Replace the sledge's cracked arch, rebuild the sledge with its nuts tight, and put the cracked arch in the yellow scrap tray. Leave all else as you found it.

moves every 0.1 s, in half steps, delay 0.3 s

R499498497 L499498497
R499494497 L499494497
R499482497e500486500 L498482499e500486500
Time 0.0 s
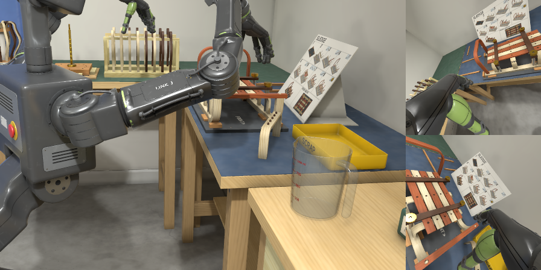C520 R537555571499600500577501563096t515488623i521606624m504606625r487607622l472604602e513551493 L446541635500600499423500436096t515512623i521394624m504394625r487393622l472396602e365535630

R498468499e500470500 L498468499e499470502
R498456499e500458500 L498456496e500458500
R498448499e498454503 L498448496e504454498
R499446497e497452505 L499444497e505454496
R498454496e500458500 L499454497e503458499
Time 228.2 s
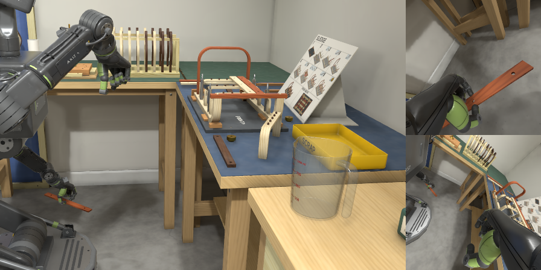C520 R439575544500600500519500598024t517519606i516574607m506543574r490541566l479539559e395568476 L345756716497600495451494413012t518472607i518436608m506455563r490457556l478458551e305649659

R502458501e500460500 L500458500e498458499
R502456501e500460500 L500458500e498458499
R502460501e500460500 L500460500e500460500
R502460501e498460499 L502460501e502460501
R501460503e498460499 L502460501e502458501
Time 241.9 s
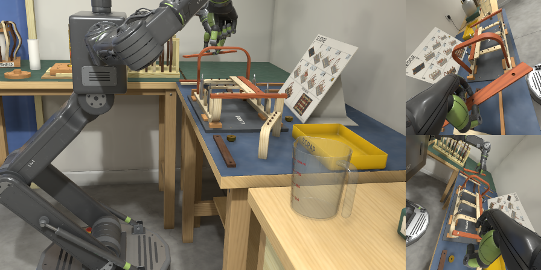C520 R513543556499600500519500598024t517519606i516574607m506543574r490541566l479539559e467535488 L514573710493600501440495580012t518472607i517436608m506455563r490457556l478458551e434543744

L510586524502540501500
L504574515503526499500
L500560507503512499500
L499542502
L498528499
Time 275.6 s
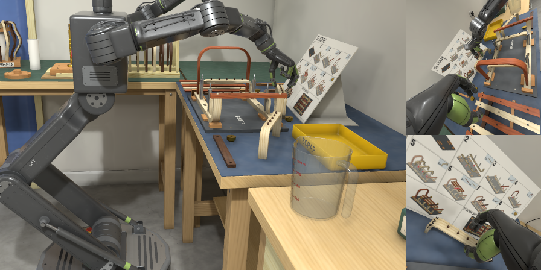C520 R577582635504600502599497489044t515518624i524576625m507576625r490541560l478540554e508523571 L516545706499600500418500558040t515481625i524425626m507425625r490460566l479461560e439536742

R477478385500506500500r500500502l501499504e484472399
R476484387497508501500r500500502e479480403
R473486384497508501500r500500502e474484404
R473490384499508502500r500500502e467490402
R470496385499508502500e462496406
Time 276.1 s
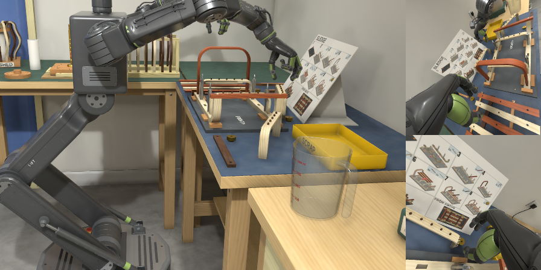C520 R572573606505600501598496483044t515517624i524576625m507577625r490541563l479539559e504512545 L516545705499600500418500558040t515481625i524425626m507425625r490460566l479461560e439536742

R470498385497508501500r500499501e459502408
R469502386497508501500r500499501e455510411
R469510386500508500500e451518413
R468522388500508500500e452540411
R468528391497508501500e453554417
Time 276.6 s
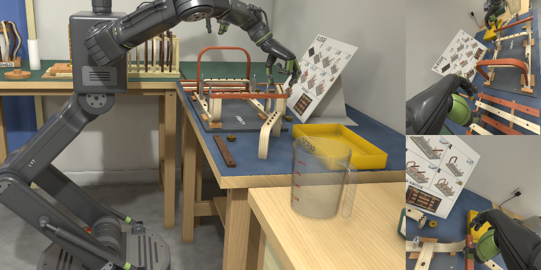C520 R565572575505600500597495476044t515517624i524576625m507577625r490540566l479539560e493512519 L516545705499600500418500558040t515481625i524425626m507425625r490460566l479461560e439536742

R468534395497508501500
R469534404499508502500e448556435
R474528421499506502500
R481520446500504500500
R491508474
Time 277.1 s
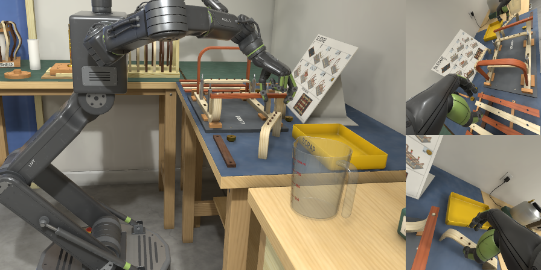C520 R556580546505600499595495469044t515517624i524576625m507577625r490540566l479539560e478525497 L516545705499600500418500558040t515481625i524425626m507425625r490460566l479461560e439536742

R497502493
R500498500497502501500
R497498501
R497498501500500500500
R498500499
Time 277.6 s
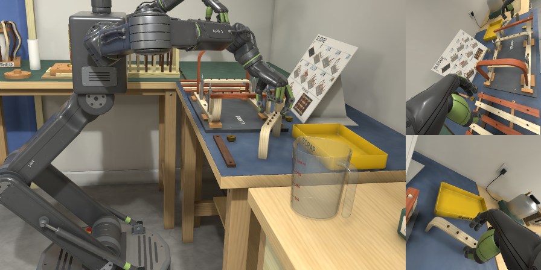C520 R554583539504600498594495466044t515517624i524576625m507577625r490540566l479539560e474529493 L516545705499600500418500558040t515481625i524425626m507425625r490460566l479461560e439536742

R498510499
R500524500
R500530500498500499500
R500526500
R497514501
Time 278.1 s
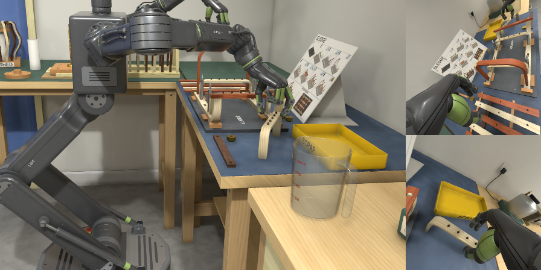C520 R554586539504600498594495466044t515517624i524576625m507577625r490540566l479539560e474530493 L516545705499600500418500558040t515481625i524425626m507425625r490460566l479461560e439536742

hold
hold
hold
hold
R499498502
hold
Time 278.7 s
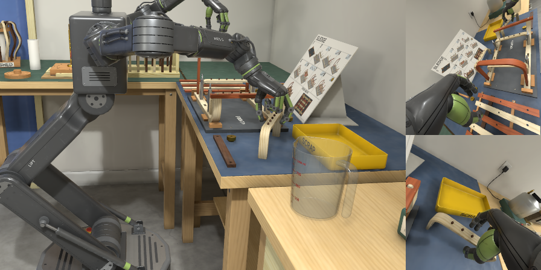C520 R554589539505600497594494467044t515517624i524576625m507577625r490540566l479539560e475531493 L516545705499600500418500558040t515481625i524425626m507425625r490460566l479461560e439536742

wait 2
Rt500512500i500488500m500489500
Rm500488500
Rt500511500i499487500m500488500
Rt500510500i499494500m500490500
Rt500499500i500499500m499500500
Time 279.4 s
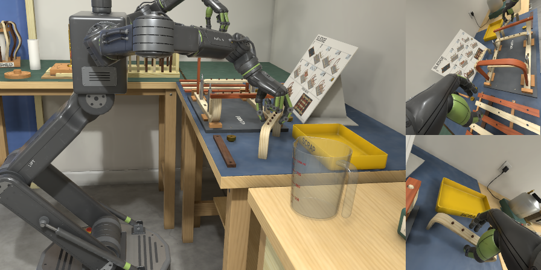C520 R554590539505600497594494467027t515526624i524567626m507568625r490540566l479539560e475531493 L516545705499600500418500558040t515481625i524425626m507425625r490460566l479461560e439536742

Rt500507497i499496498m499498498r500501499l500500499
Rt501515495i499493497m499495496r500500497l500500497
Rt502520494i499490497m500491497l501500497
Rm500492497r500500497l501501497
Rm500491497r500500497l501501497
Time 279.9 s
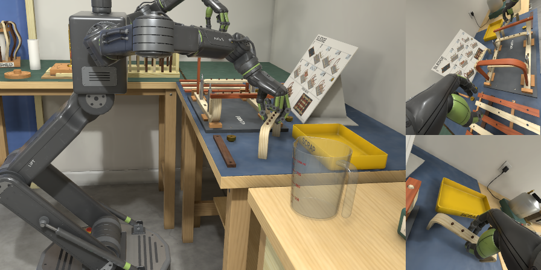C520 R554590539505600497594495467020t515528624i524563625m506564625r490540565l479539559e475531493 L516545705499600500418500558040t515481625i524425626m507425625r490460566l479461560e439536742

Ri498490497
R497494501r500500497l500500498
R497478501
R500456500t502519494r499501497l500500498
R500432500
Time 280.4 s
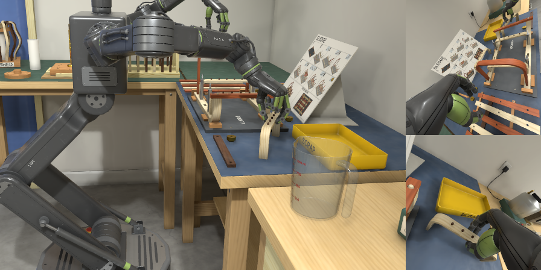C520 R554589539505600497594495467019t515529624i524563625m506563625r491540560l479540554e475531493 L516545705499600500418500558040t515481625i524425626m507425625r490460566l479461560e439536742

R498412499500496500500e490472500
R498396499501482498500r500501499l500501499e482472498
R501388503499468497500
R500396514499456494500
R496414531499446494500r500501499l500501499
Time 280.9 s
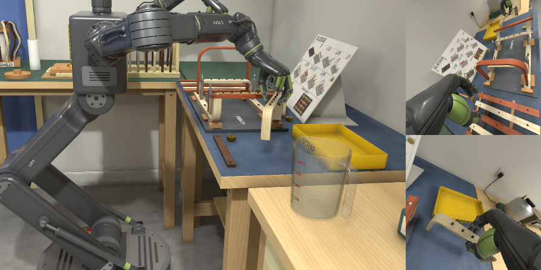C520 R555573539505600497595494469019t515529624i524563625m506563625r490541557l479540552e474527493 L516545705499600500418500558040t515481625i524425626m507425625r490460566l479461560e439536742

R493440556501440496500
R491464576502440494500
R488484589502442494500e514488512
R485494592502442494500
R485498592503442495500
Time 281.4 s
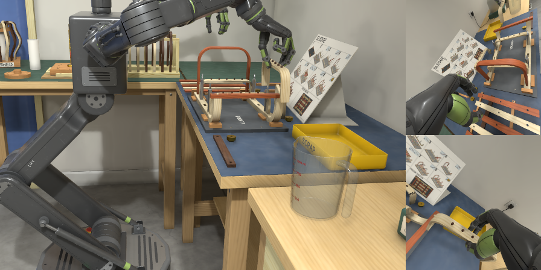C520 R554550551510599502597490521019t515529624i524563625m506563625r490542556l478542551e471523493 L516545705499600500418500558040t515481625i524425626m507425625r490460566l479461560e439536742

R485500592505442496500
R487502593505442496500
R487504593505444496500e542498534
R485508592505444496500e546502539
R485512592505442496500e552510545
